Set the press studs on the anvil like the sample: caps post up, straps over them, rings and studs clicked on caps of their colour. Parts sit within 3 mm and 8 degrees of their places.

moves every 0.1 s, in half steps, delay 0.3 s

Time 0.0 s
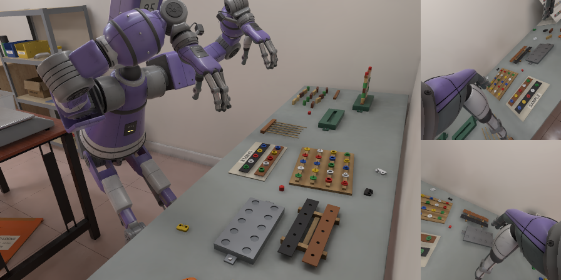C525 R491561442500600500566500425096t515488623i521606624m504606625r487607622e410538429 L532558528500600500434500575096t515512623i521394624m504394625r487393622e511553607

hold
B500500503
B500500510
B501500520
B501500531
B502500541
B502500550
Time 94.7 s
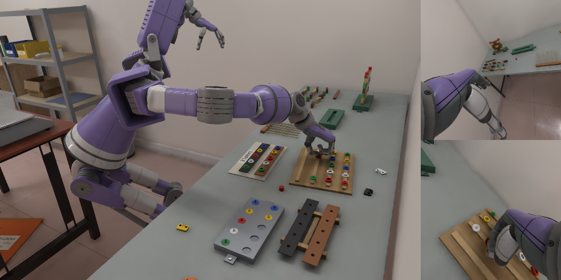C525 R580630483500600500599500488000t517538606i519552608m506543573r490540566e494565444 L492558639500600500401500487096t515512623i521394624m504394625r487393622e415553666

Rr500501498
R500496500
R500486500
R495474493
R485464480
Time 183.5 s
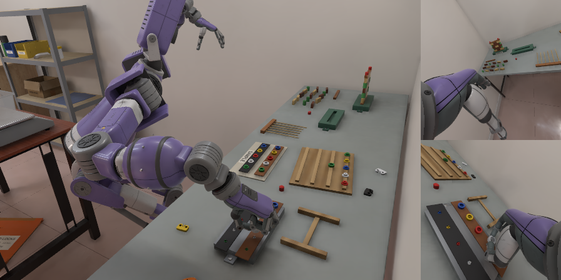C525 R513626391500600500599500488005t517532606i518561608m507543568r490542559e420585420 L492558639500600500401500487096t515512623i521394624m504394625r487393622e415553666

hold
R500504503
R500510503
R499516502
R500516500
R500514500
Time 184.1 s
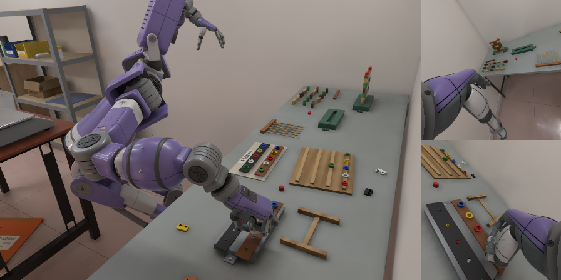C525 R513627392500600500599500488005t517532606i518561608m507543568r490542559e420585420 L492558639500600500401500487096t515512623i521394624m504394625r487393622e415553666

R500510500
hold
hold
hold
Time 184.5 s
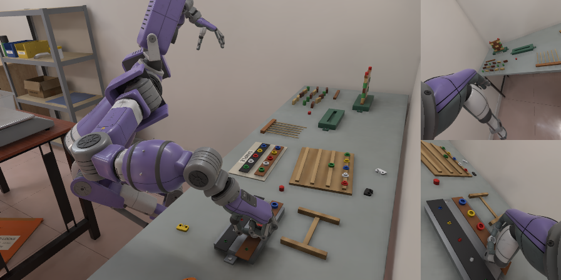C525 R513630392500600500599500488005t517532606i518561608m507543568r490542559e420585420 L492558639500600500401500487096t515512623i521394624m504394625r487393622e415553666

Rt501500500i501496498m500501499
hold
hold
Rt499501500i500498499
Ri500501500m500499501
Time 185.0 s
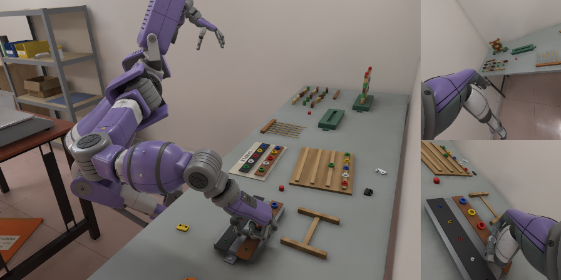C525 R512630392500600500599500488006t518532606i518561608m507544567r490542559e420585420 L492558639500600500401500487096t515512623i521394624m504394625r487393622e415553666

Rt499499499
Rt500498499i500502500
Rt500497500i499502500
Rt500498500
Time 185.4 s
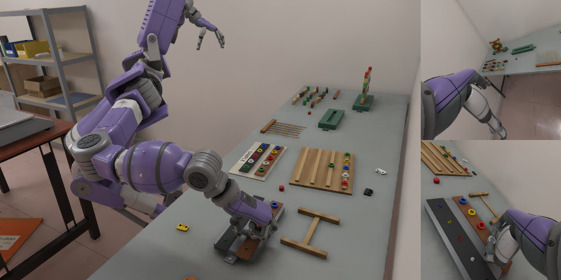C525 R512630392500600500599500488006t518532607i518562608m507544568r490542559e420585420 L492558639500600500401500487096t515512623i521394624m504394625r487393622e415553666

Rt500500501m500500502r500499502
Ri500501500m500500504r500499504
R500494500m500500505r500499505
R502486501
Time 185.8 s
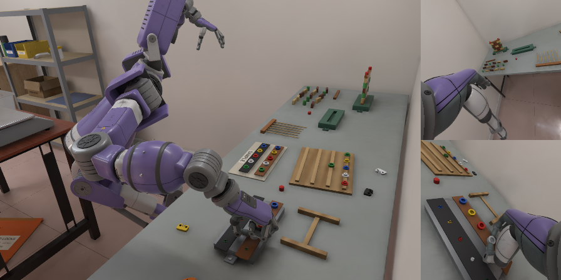C525 R512630392500600500599500488010t518529606i518564608m507543568r490542560e420585420 L492558639500600500401500487096t515512623i521394624m504394625r487393622e415553666

R506476508t500498500i500502500r500500503
R519466518m500500501
R534466534i500501500
R552474554e532488493
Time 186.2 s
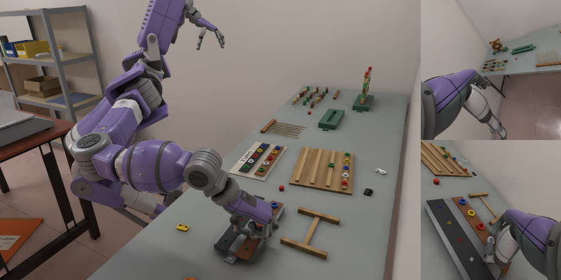C525 R513629392500600500599500488009t518530607i518565608m507543573r490540565e420584420 L492558639500600500401500487096t515512623i521394624m504394625r487393622e415553666

R564488569e543488492
R572496576e553486492
R577500580
R578500578
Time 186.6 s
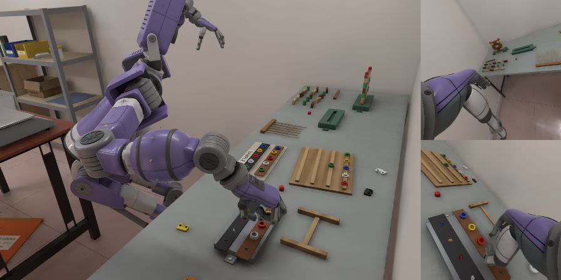C525 R521623400500600500599500488012t518528607i518566608m507543574r490540566e426582418 L492558639500600500401500487096t515512623i521394624m504394625r487393622e415553666

R575502578
R577500580
R575500578
R575500578
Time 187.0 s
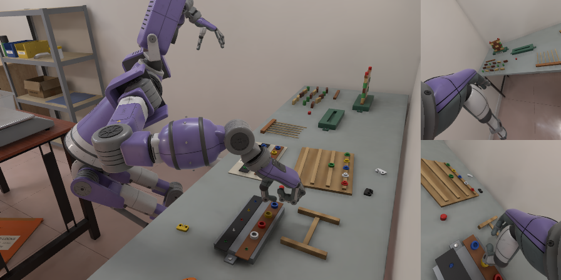C525 R536623416499600500599501488012t518528607i518566608m507543574r490540566e440577417 L492558639500600500401500487096t515512623i521394624m504394625r487393622e415553666

R575500578
R575500578
R575500578e587474531
R575498578e587474536
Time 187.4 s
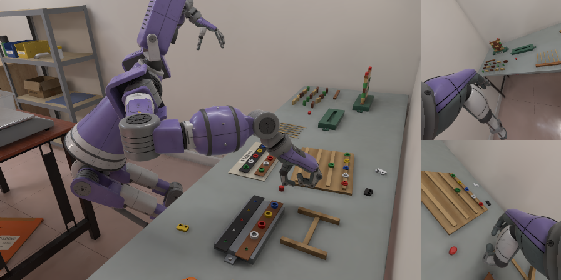C525 R552623433499600500599501488012t518528607i518566608m507543574r490540566e457571420 L492558639500600500401500487096t515512623i521394624m504394625r487393622e415553666

R574498577e583476544
R569502573e578484547
R561504564e568488546
R553506555e559492544
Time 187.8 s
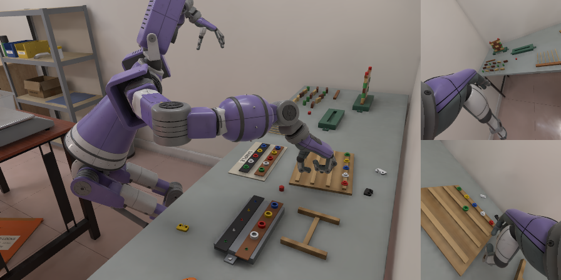C525 R567623449499600500599501488012t518528607i518566608m507543574r490540566e475567428 L492558639500600500401500487096t515512623i521394624m504394625r487393622e415553666

R544508544
R536510538
R527510527
R517508517
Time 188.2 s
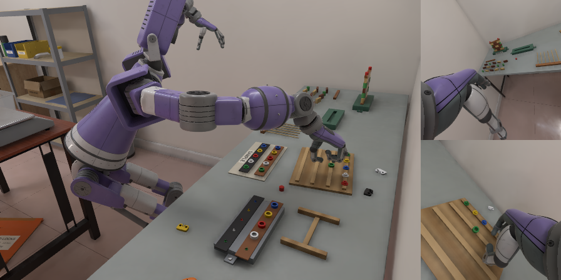C525 R578623460499600500599501488012t518528607i518566608m507543574r490540566e485565435 L492558639500600500401500487096t515512623i521394624m504394625r487393622e415553666

R509506508
R505502504
hold
hold
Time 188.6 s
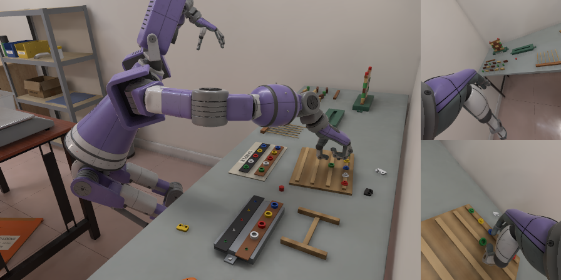C525 R584625466500600500599500488012t518528607i518566608m507543574r490540566e491565441 L492558639500600500401500487096t515512623i521394624m504394625r487393622e415553666

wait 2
R500508503
R499516507
R501524508
R501526506
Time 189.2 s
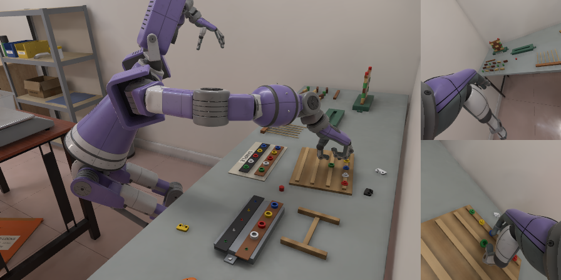C525 R585626467500600500599500488012t518528607i518566608m507543574r490540566e492565441 L492558639500600500401500487096t515512623i521394624m504394625r487393622e415553666

R500524503
R499518502
R500512500
hold
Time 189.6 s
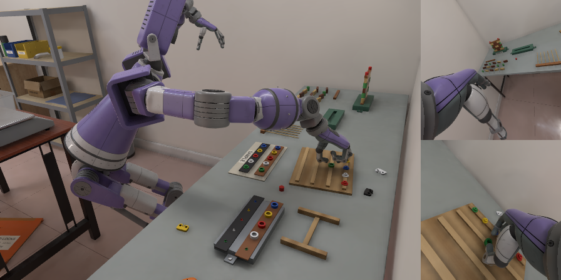C525 R585630468500600500599500488012t518528607i518566608m507543574r490540566e492567441 L492558639500600500401500487096t515512623i521394624m504394625r487393622e415553666

R500502500
hold
Rt500505500i501495500
hold
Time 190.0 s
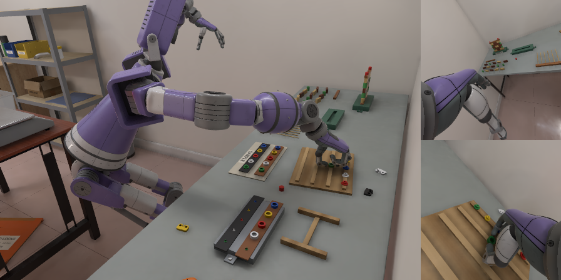C525 R585632468500600500599500488012t518528607i518566608m507543574r490540566e493568442 L492558639500600500401500487096t515512623i521394624m504394625r487393622e415553666

Ri500495500
Ri500496500
Rt500499499i500498499r500500499
Rt500500498i500498498m500500497r500500497
Rt500503498i501496498
